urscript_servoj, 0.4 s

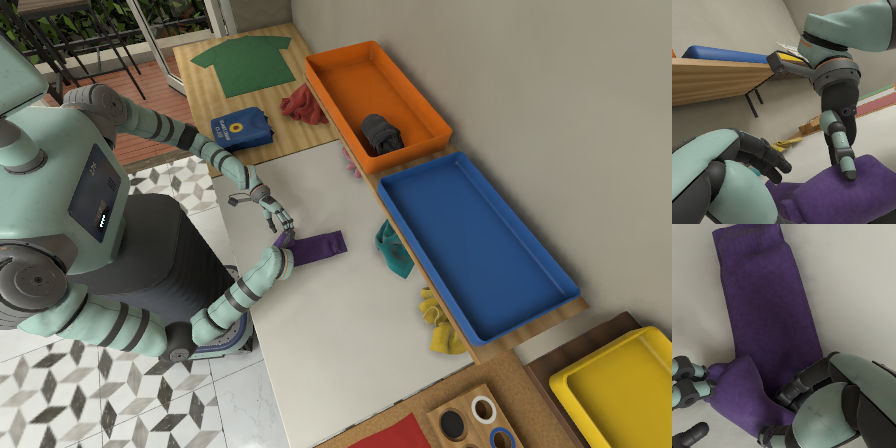R joints 38 18 -24 88 92 -115 127, 457 -30 818, -43 76 -48, 46 -27 -85, 11, tips 12 27 105, 18 50 105, 3 50 105. L joints 23 34 -38 105 56 -24 14, 471 30 837, 20 -63 -75, -73 41 -54, 49, tips 13 -9 104, 18 -71 105, 3 -70 105. Torso joints 244. Base. Camera 586 -464 1696, 6 50 -86, 100 -10 1
servoj([0.6631, 0.3094, -0.4254, 1.5392, 1.5996, -2.0003, 2.2222]) # right
rq_move(222) # right
set_thumb([0.012, 0.027, 0.105]) # right
set_index([0.018, 0.050, 0.105]) # right
set_middle([0.003, 0.050, 0.105]) # right
servoj([0.3968, 0.5924, -0.6584, 1.8329, 0.9816, -0.4160, 0.2509]) # left
rq_move(99) # left
set_thumb([0.013, -0.009, 0.104]) # left
set_index([0.018, -0.071, 0.105]) # left
set_middle([0.003, -0.070, 0.105]) # left
set_torso([0.244])
set_base([0.000, 0.000, 0.0000])

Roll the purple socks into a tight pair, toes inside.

servoj([0.6639, 0.3094, -0.4258, 1.5382, 1.6004, -2.0012, 2.2231]) # right
rq_move(234) # right
set_thumb([0.013, 0.030, 0.105]) # right
set_index([0.018, 0.048, 0.105]) # right
set_middle([0.003, 0.048, 0.105]) # right
servoj([0.3836, 0.5684, -0.7123, 1.7839, 0.9535, -0.2759, 0.1521]) # left
set_index([0.018, -0.070, 0.105]) # left
